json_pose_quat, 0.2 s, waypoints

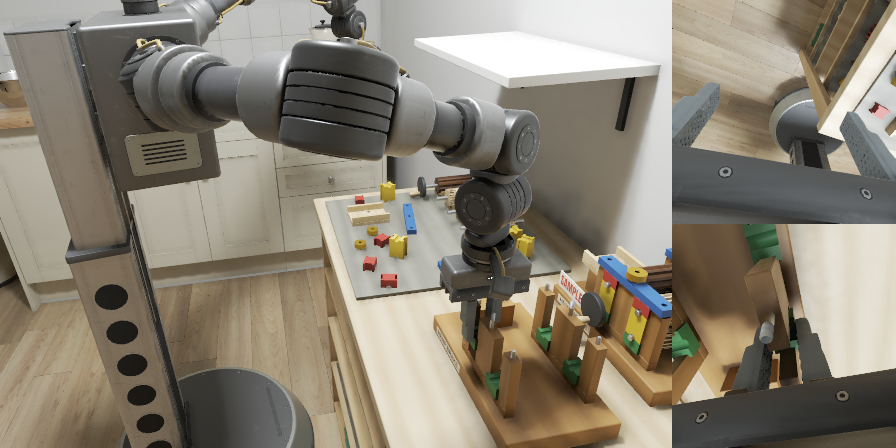R 438 -555 92, 0 0 -100, -99 14 0, 23. L 552 310 220, 0 0 -100, 0 -100 0, 110. Base. Camera 85 -1048 575, 25 85 -46, 95 -31 -5
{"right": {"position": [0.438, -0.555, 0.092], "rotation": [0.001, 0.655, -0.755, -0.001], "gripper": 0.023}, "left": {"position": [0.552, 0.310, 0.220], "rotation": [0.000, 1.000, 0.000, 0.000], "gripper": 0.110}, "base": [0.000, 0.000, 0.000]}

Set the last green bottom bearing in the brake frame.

{"right": {"position": [0.438, -0.555, 0.072], "rotation": [-0.002, 0.655, -0.755, 0.000], "gripper": 0.000}}
